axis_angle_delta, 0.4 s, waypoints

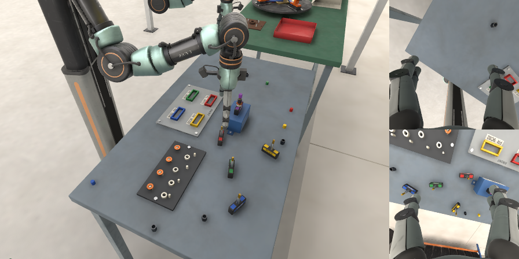R 512 -354 1029, 0 0 -100, 0 100 0, 126, tips 0 -75 146, 12 74 147, -12 74 147. L 509 257 994, 0 0 -100, 31 -95 0, 126, tips 0 75 145, 12 -74 147, -12 -74 147. Base. Camera 473 -948 1512, -7 71 -70, 100 9 0

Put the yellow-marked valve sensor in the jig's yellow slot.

right position: 0.0 0.1 0.0; rotation: -0.97 -0.24 0.03 0.1
left position: 0.1 0.1 -0.1; rotation: -0.96 0.28 -0.01 0.5
base: 8.4 -2.1 7.7
